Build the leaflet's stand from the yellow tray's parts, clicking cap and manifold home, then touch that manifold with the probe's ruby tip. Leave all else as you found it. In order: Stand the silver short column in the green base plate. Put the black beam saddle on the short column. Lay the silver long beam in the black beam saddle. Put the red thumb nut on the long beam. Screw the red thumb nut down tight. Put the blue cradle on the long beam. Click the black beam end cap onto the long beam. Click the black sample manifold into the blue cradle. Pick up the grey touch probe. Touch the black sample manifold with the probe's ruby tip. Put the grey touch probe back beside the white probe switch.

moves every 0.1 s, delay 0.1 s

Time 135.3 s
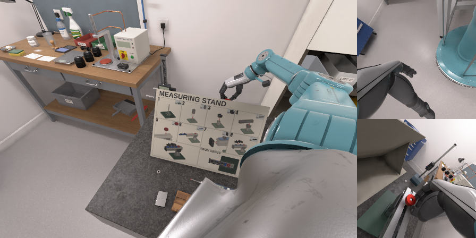C545 R560619407500600500403500526010t516540621i521572625m504560624e586559335 L450724169535588468566453441096t515512623i521394624m504394625e457602146 E452545

R502501499499538500500m500497500
R501501499500545500500t501499501i500498500
R500500499500546500500t501497502m500499501e519507472
R499500499500545500500t500488503i500503502m500505502e509515478
R499500500500545500500t501485503i500498501m500510501
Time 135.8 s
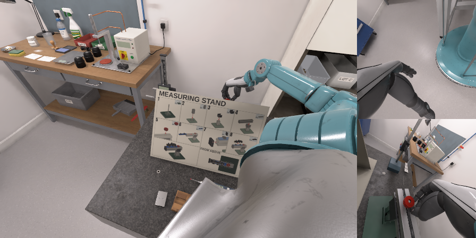C545 R561619406500600499444501583008t514539622i521568624m504556624e597564321 L450724169535588469566453441096t515512623i521394624m504394625e456602147 E452545

R498499500501546500500t501485502m500509501
R498499500501547500500t503489501
R498500500501552500500t504491501
R498500501500556500500
R497501501500557500500t507498501
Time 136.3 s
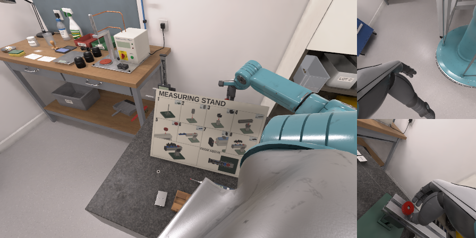C545 R561619406499600499518501598028t511523624i521566625m504566625e595569320 L450724170535588469566453441096t515512623i521394624m504394625e456602147 E452545

R497500502501555499500t510503501
R498499503501552499500t512508500e467494535
R501499504501550499500t508512499i500499500m500496499e466493532
R503499503501544498500t503507500m500496499e466501524
R502498501501536498500t506502501i500501500m499495499
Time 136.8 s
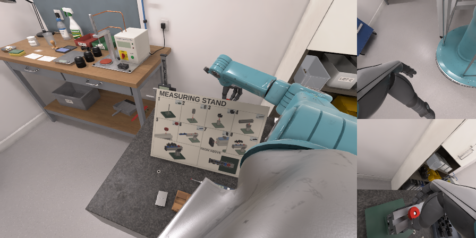C545 R560619406499600499590501543044t502511624i521566625m506574627e581568336 L450724170535588468566453441096t515512623i521394624m504394625e457602147 E452545

R501498500501517499500t511502502i500502500m497496499
R501500498500493500500t504501500i500503500m497497498
R502500496500475500500t505502500i500506500e528480491
R501501497499466499500t507507499i500500499m499496497e533475488
R499501498499462499500t505515499i500495499m500495498e529491481
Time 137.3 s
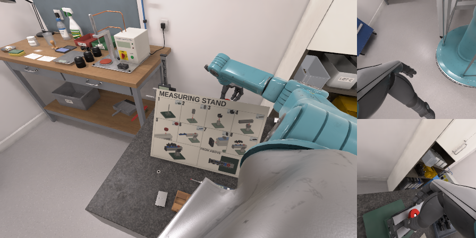C545 R560619407499600501592500539048t512508625i521570625m504573626e579566338 L450724169535588468566453441096t515512623i521394624m504394625e456602147 E452545

R499501499500457500500t502519498i500490498m500495498e526513471
R502501499500452500500
R505501499501447499500t497517498i500492499m500494499
R506500501501444499500t495515497i500496499
R506500502502446499500t494507500i500512502m500505501
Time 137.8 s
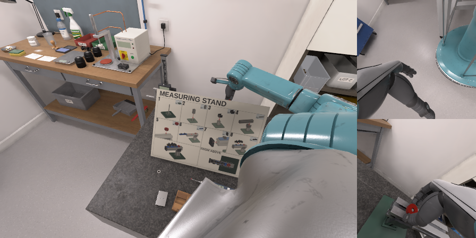C545 R559619406499600499531502595031t521516625i521559623m504565624e593568324 L450724170535588469566453441096t515512623i521394624m504394625e457602147 E452545

R504500503502450500500t494507499i500512502
R501499503501453500500t496505500i500513502
R500499502501455500500i500505501
R500500501501456501500t499501500
R500500501501455501500t501499500
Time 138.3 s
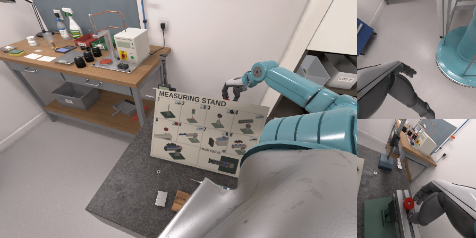C545 R561619406500600499447501584033t513524624i521572626m504571625e598565319 L450724169535588468566453441096t515512623i521394624m504394625e456602147 E452545

R499500501500453500500t502498500
R499500500501456500500t501504500i500494499m500496500
R499500499500464500500t501504500
R500499497500477500500m500496500
R500500495499498500500m500497500
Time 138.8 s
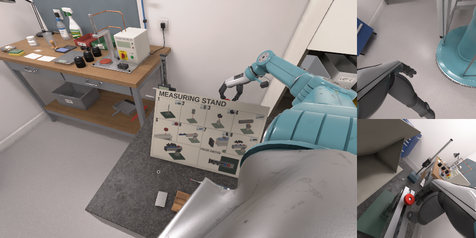C546 R560619407499600500404499528029t515526624i519573626m504568625e588561333 L450724169535588468566453441096t515512623i521394624m504394625e456602146 E452545

R500501494499518500500e516510482
R501501495499534499500
R502501496499544499500t500502500i501496499
R501500498499546500500t501508498i501494498m500498499
R500499499500545500500t501514496i500492498m500495498e514505478
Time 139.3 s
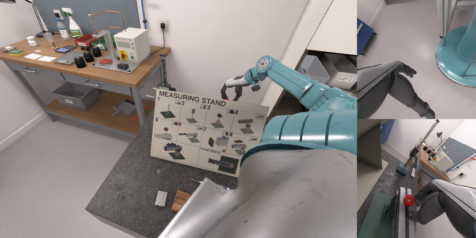C545 R561619406500600499429501570024t515528624i521568625m504566625e594564325 L450724169535588468566453441096t515512623i521394624m504394625e456602147 E452545

R499499500501544500500t501513496i500492498
R498499500501544500500
R498499500501544500500t501491503i500504502m500504502
R497499501501547500500t502487504
R497500501500553501500t504486504
